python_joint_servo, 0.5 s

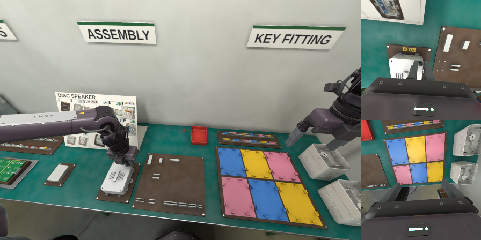R joints -11 132 16 114 -71 38 131, 413 -356 305, 0 0 -100, 0 -100 0, 110. L joints 100 60 -121 114 -68 -4 -38, 406 274 60, 0 0 -100, 1 -100 0, 15. Torso joints 741. Base. Camera 136 8 648, 70 8 -71, 11 -99 0
right.servo_j([-0.187, 2.310, 0.275, 1.991, -1.243, 0.658, 2.281])
right.gripper.move(0.110)
left.servo_j([1.746, 1.051, -2.110, 1.987, -1.179, -0.075, -0.658])
left.gripper.move(0.015)
torso.move(0.741)
base.move(0.000, 0.000, 0.000)

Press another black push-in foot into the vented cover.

left.servo_j([1.766, 1.031, -2.074, 2.061, -1.227, -0.068, -0.563])
left.gripper.move(0.022)
